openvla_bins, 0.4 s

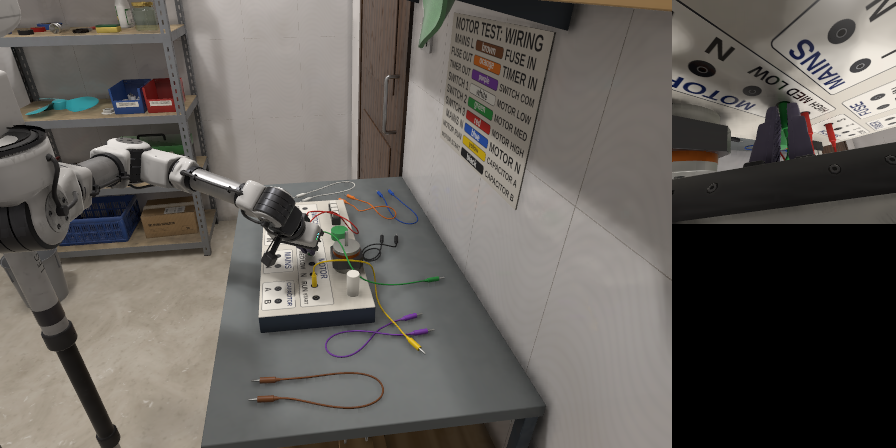R -66 61 1042, 24 42 87, -92 -18 34, 9. Base. Camera 636, -1 -87 -50

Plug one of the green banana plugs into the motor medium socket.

128 128 128 128 128 128 47 128 128 128
